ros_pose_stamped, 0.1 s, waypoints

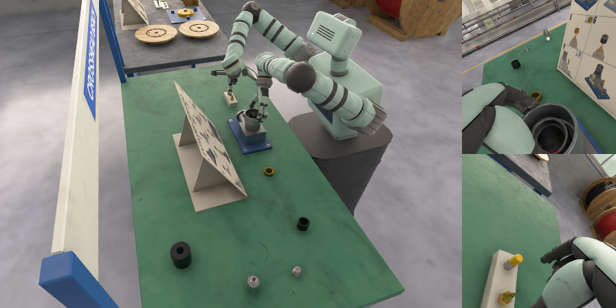R 423 -293 92, 0 0 -100, -49 -87 0, 60, tips 13 -11 103, 13 88 104, 5 36 62. L 422 -16 137, 38 0 -92, 3 -100 1, 64, tips 13 0 105, 17 -77 105, 3 -77 105. Base. Camera 799 834 849, -22 -67 -71, -95 30 1
right_pose: {position: {x: 0.4229, y: -0.2931, z: 0.0917}, orientation: {x: 0.967, y: -0.254, z: 0.000, w: 0.002}}
right_gripper: {position: 0.0600}
right_thumb: {thumb_x: 0.0128, thumb_y: -0.0106, thumb_z: 0.1032}
right_index: {index_x: 0.0130, index_y: 0.0877, index_z: 0.1043}
right_middle: {middle_x: 0.0051, middle_y: 0.0363, middle_z: 0.0624}
left_pose: {position: {x: 0.4225, y: -0.0155, z: 0.1371}, orientation: {x: 0.981, y: 0.016, z: 0.196, w: 0.001}}
left_gripper: {position: 0.0638}
left_thumb: {thumb_x: 0.0128, thumb_y: -0.0005, thumb_z: 0.1050}
left_index: {index_x: 0.0175, index_y: -0.0768, index_z: 0.1054}
left_middle: {middle_x: 0.0032, middle_y: -0.0769, middle_z: 0.1052}
base: {forward: 0.0000, left: 0.0000, turn_left: 0.000}

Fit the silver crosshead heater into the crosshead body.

right_pose: {position: {x: 0.4229, y: -0.2925, z: 0.0919}, orientation: {x: 0.967, y: -0.254, z: 0.000, w: 0.002}}
right_gripper: {position: 0.0607}
right_thumb: {thumb_x: 0.0126, thumb_y: -0.0103, thumb_z: 0.1033}
right_index: {index_x: 0.0136, index_y: 0.0891, index_z: 0.1042}
right_middle: {middle_x: 0.0050, middle_y: 0.0363, middle_z: 0.0623}
left_pose: {position: {x: 0.4221, y: -0.0156, z: 0.1131}, orientation: {x: 0.980, y: 0.016, z: 0.200, w: -0.001}}
left_gripper: {position: 0.0491}
left_thumb: {thumb_x: 0.0152, thumb_y: -0.0428, thumb_z: 0.0975}
left_index: {index_x: 0.0166, index_y: -0.0481, index_z: 0.1014}
left_middle: {middle_x: 0.0041, middle_y: -0.0612, middle_z: 0.1032}
base: {forward: 0.0001, left: 0.0001, turn_left: -0.001}
